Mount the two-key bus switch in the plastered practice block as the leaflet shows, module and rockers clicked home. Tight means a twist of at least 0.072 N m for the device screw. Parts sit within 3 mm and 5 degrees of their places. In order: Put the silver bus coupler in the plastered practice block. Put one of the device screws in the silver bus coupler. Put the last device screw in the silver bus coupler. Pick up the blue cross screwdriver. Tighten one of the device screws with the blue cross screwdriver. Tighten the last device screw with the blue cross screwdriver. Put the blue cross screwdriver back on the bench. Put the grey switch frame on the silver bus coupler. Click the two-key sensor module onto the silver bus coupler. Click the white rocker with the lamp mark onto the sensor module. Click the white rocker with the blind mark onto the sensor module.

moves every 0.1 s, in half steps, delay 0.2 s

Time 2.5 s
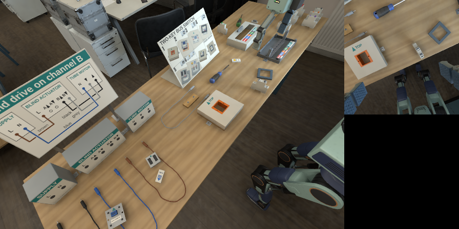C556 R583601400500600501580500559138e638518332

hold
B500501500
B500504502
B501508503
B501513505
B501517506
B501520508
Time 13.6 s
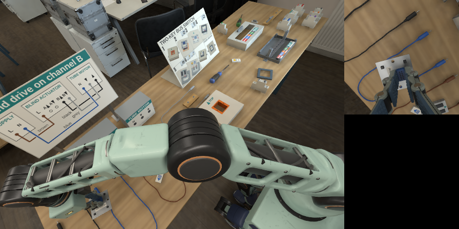C556 R416647265500600500453500588015e502560277

R501498498 B482467498
B482466498
B483466498
B483467499
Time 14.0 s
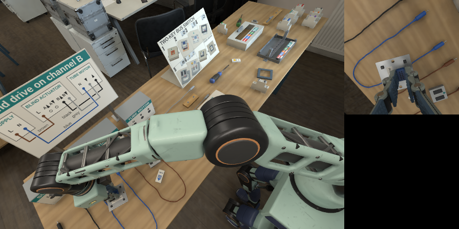C556 R432647272500600500454500589015e516560282

B484470499
B486474499
B489479499
B492485499
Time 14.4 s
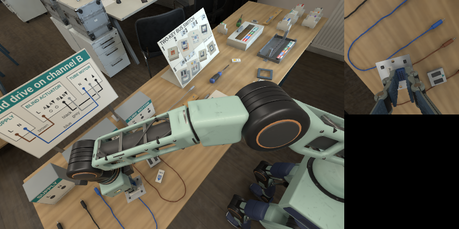C556 R447646278500600500454500589015e531560288

B496491499
hold
hold
hold
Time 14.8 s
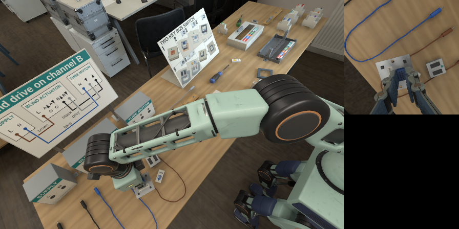C556 R454646281500600500454500589015e539560291

hold
hold
hold
R523500523500498500500
R548498549500496500500
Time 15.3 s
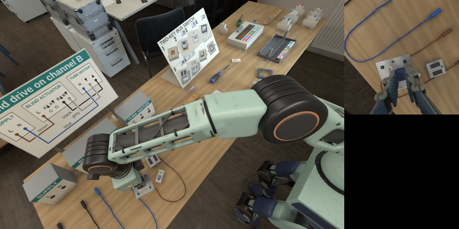C556 R453647280500600500454500589015e539560291

R567496573499492502500
R579496583498492499500
R586498588500492497500
R587498590501490498500
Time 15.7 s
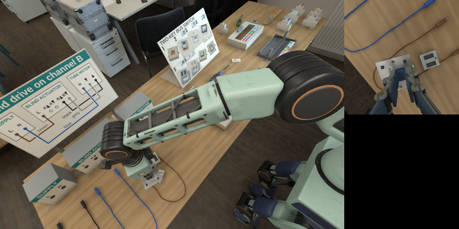C556 R462647290499600500451499587015e546551297

R587498590501490498500
R586498591500490497500
R587498592500492497500
R586498591500492500500
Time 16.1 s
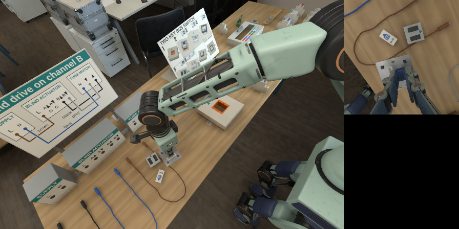C556 R480646310499600500445499584015e560539307

R584498587500490500500
R586498588501490498500
R584500590501492498500
R584498590501492498500
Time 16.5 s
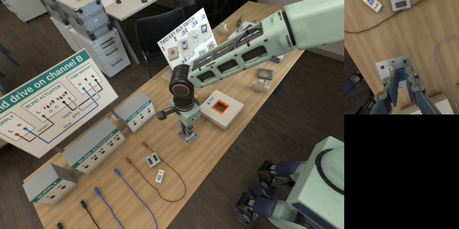C556 R499646331499600500439499580015e574532314

R587498590500490497500
R587498590498490499500
R584500590500492500500
R586502591503492500500
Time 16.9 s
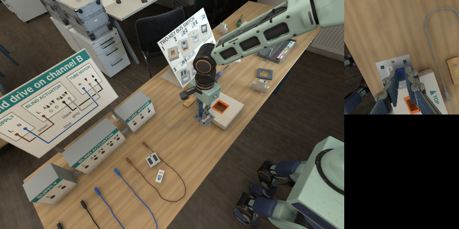C556 R515646349499600500435499576015e585529319

R584514587501490498500
R573528578500492500500
R544546550500496500500
R518556519501498498500
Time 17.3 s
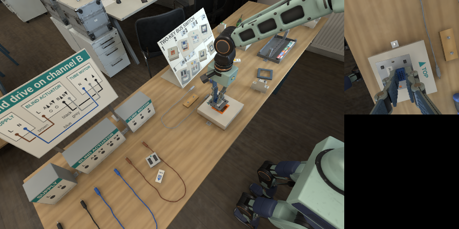C556 R536647371500600500429500570015e593529325

R503538502
hold
R501500498
hold
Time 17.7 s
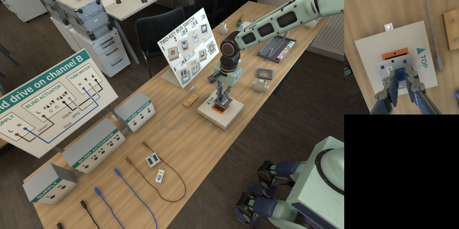C556 R542657378500600500427500569015e593533332

R498500499
hold
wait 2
R494510498
R489520494500498500500
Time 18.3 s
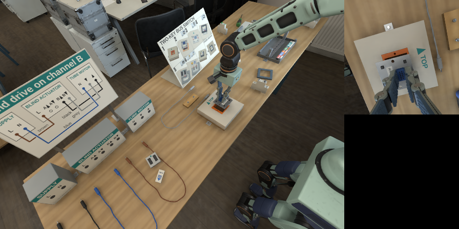C556 R542657378500600500427500569015e593533331

R491524495
R498522499
R500524500
R500524500
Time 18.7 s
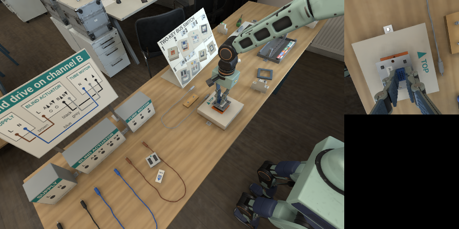C556 R540660377500600500427500568015e591534333

R500524500
R500520500
R500512500
R500504500
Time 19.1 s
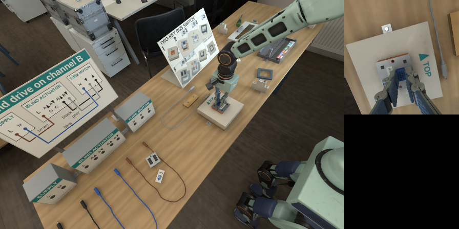C556 R540665377500600500427500568015e590536335

hold
hold
R500500500500500500515
hold
hold
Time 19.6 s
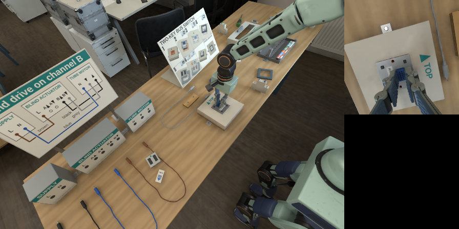C556 R540667377500600500427500568015e589537336

hold
hold
hold
R500474500
R496446505
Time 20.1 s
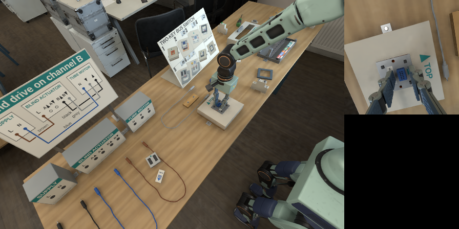C556 R540667377500600500427500568030e589537336

R477432520
R451440535500500500496
R429466554
R419490563
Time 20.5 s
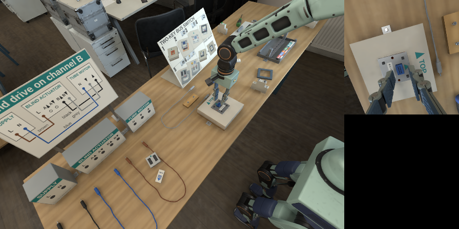C556 R538658379500600501427499568030e591534333

R414502567
R414508567
R428534555
R446560542
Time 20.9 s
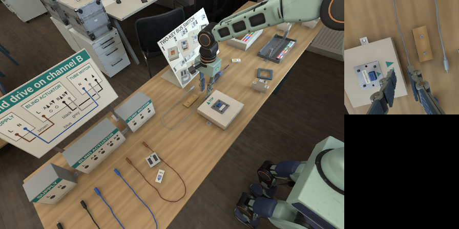C556 R523653390500600500427500568026e581545340

R469566524
R488556508
R502532501
R503512500
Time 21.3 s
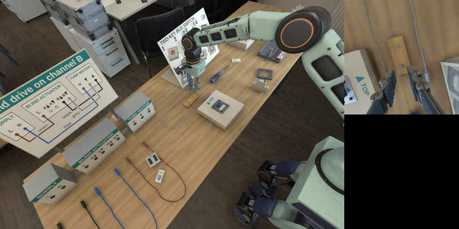C556 R509663400501600499427501568026e571562348

R500502500
hold
hold
hold
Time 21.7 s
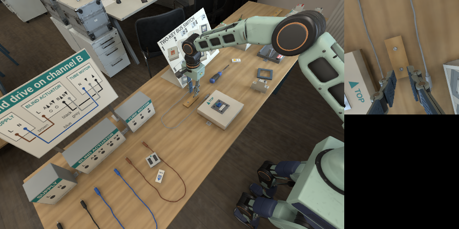C556 R509667400500600500427500568026e571563348

R502522501
R504544501
R503542500
R500524500
R500510500
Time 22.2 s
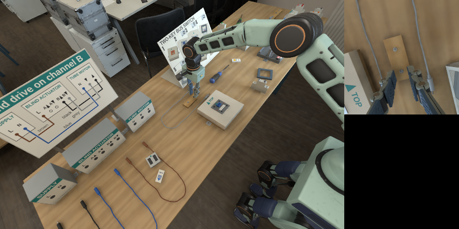C556 R509672400500600500427500568026e570565349

hold
hold
R500500500500500500474
hold
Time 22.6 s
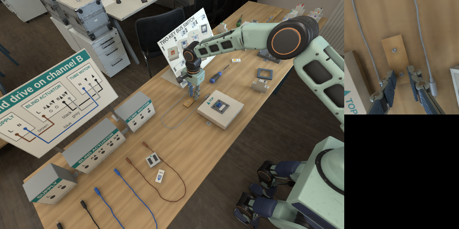C556 R509676401500600500427500568026e570567350

hold
hold
hold
hold
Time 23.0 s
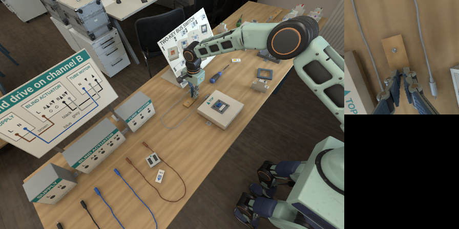C556 R509676401500600500427500568008e570567350

hold
hold
R500488500
R500472500
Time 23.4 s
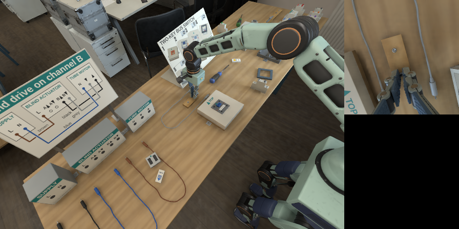C556 R509676401500600500427500568008e570567350

R500456500
R502442497
R510422490
R523412475
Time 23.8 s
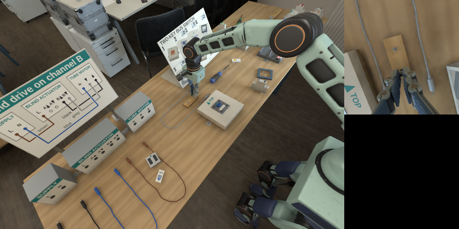C556 R509670401500600501427500568008e570564349

R545436449
R567472425
R574492416
R577498413
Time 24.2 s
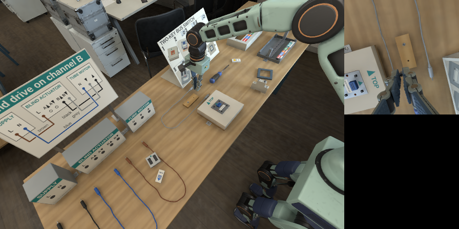C556 R515654395500600501427499568008e577550342

R573510415
R565522424
R543538452
R516546482
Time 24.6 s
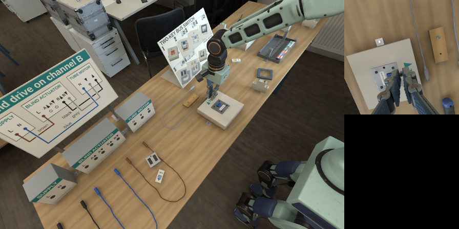C556 R531654376499600501427499568008e589534331

R502534497
R500514500
hold
hold
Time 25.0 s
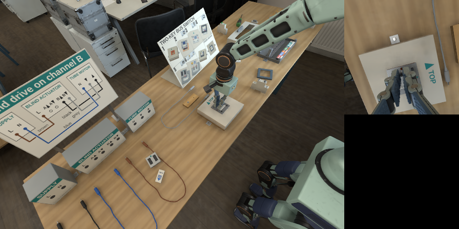C556 R537662370500600500427500568008e589533331

hold
R498512499
R498524499
R500528500
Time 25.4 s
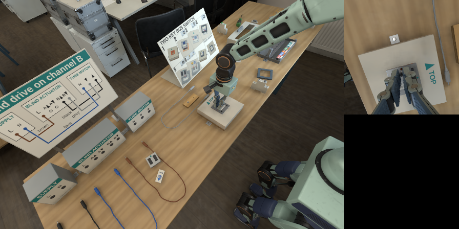C556 R537662370500600500427500568008e589533331

R503522500
R501510498
hold
hold
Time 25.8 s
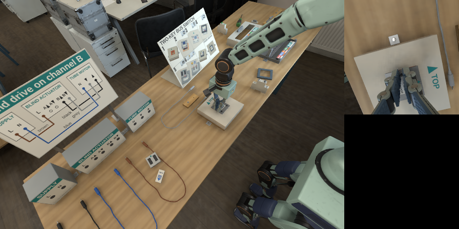C556 R537667370500600500427500568008e587536333

R501502498500500500510
R501502498500500500505
R500500500
hold
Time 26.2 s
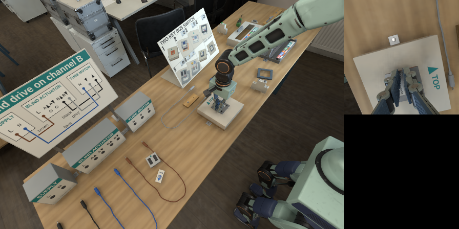C556 R537668370500600501427500568012e587536333

hold
hold
R500472500
R495442503500500500513
R472430519
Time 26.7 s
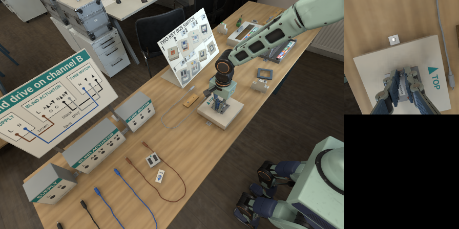C556 R537668370500600500427500568013e587536333

R443440536
R420468549
R404488557
R399500560
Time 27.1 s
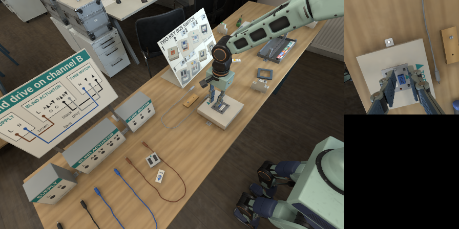C556 R533656373500600501427499568026e588534330

R406508558
R419532551
R434558542
R461568523
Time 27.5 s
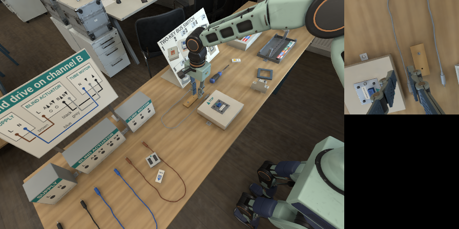C556 R512653384500600500427501568026e575548339

R487558507
R499532502
R500512500
hold
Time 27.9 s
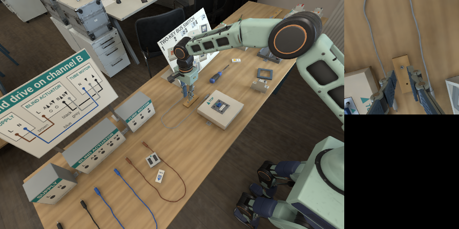C556 R501665391501600500427501568026e566562344

hold
hold
R502524501
R500546500
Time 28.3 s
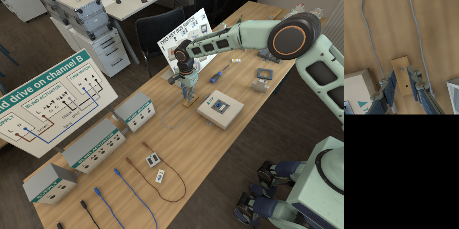C556 R500667391500600500427500568026e566562344

R500544500
R500524500
R500510500
hold
